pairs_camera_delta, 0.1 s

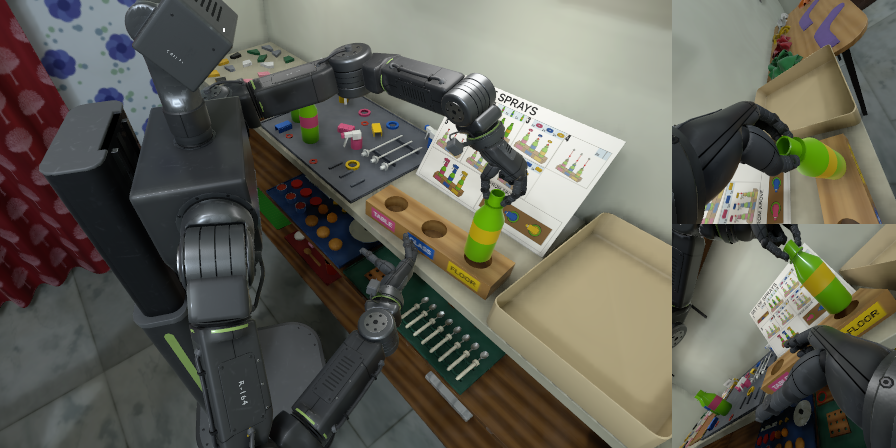R 106 45 840, -35 -66 67, 94 -28 22, 81, tips 13 -10 103, 18 89 104, 3 90 105, -11 90 102, -24 88 86. L 313 -52 762, 3 69 72, -88 -32 35, 20, tips 13 -21 104, 20 -54 105, 5 -54 105, -8 -36 47, -18 -35 43. Base. Camera 1569, -4 -70 -71

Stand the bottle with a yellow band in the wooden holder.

R: position x=+0 y=-1 z=+0 rotation rx=-0.1 ry=+0.0 rz=+0.0 thumb thumb_x=+0 thumb_y=+0 thumb_z=+0 index index_x=+0 index_y=+0 index_z=+0 | L: position x=+3 y=+7 z=+4 rotation rx=+0.0 ry=+0.4 rz=+0.1 grip=-14 thumb thumb_x=+1 thumb_y=-12 thumb_z=-3 index index_x=-1 index_y=+6 index_z=-2 middle middle_x=+0 middle_y=+6 middle_z=-2 ring ring_x=+0 ring_y=+1 ring_z=+0 little little_x=+0 little_y=+0 little_z=+1 | base forward=+0 left=+0 turn_left=+0.0
